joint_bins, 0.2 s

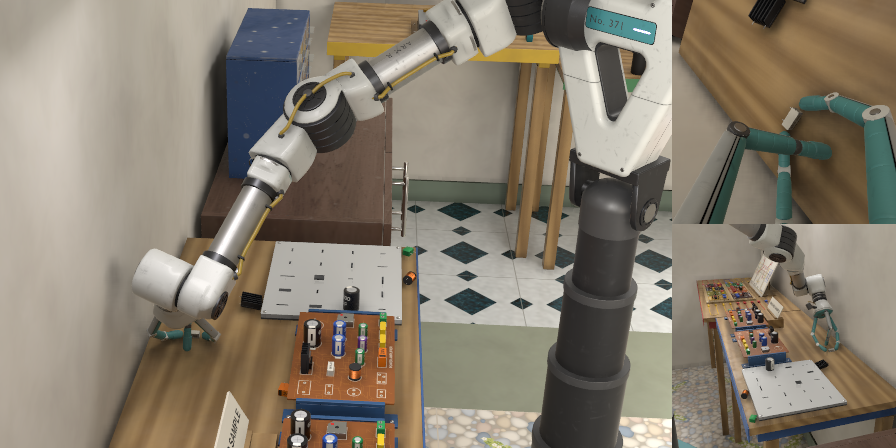R joints 59 30 -98 44 69 -94 -21, 491 -509 7, -50 -47 -73, 53 50 -68, 53, tips 0 46 164, 23 13 199, -23 14 199. Torso joints 520. Base. Camera 1398 826 1033, -61 -65 -45, -74 67 2

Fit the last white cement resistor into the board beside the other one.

128 128 128 129 128 128 129 39 128 128 128 113 117 123 143 117 124 128 128 128 128
